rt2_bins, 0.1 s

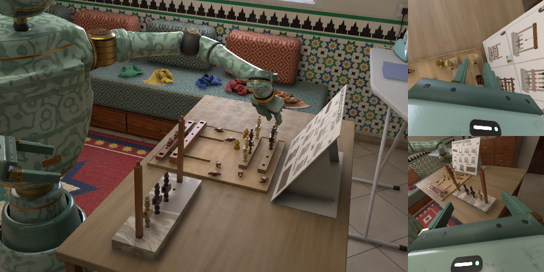R 461 -157 264, 36 88 -33, 93 -38 0, 110. L 480 672 126, 0 57 -82, 100 -1 0, 34. Base. Camera 1219 -505 752, -60 66 -46, 72 69 6

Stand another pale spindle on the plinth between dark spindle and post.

0 128 128 128 128 128 128 0 127 133 122 128 128 129 177 128 128 128
